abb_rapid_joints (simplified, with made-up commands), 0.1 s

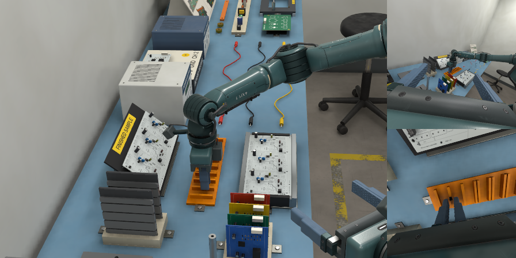R joints 69 14 -74 62 -112 90 50, 558 -85 33, -1 0 -100, -7 -100 0, 13. L joints -3 33 52 124 -61 87 -37, 335 330 320, 55 -83 -7, -83 -55 0, 110. Torso joints 381. Base. Camera 467 989 881, 9 -84 -54, -100 -7 -5
T_ROB_R: MoveAbsJ [69.0,14.0,-74.2,62.0,-112.3,89.8,49.6], v10, fine, tool0;
T_ROB_R: g_MoveTo 12.6;
T_ROB_L: MoveAbsJ [-3.4,33.4,52.3,123.7,-61.1,87.3,-37.0], v10, fine, tool0;
T_ROB_L: g_MoveTo 110.0;
Set_torso [381.5];
Set_base [0.0,0.0,0.0];

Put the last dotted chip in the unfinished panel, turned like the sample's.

T_ROB_R: g_MoveTo 9.5;
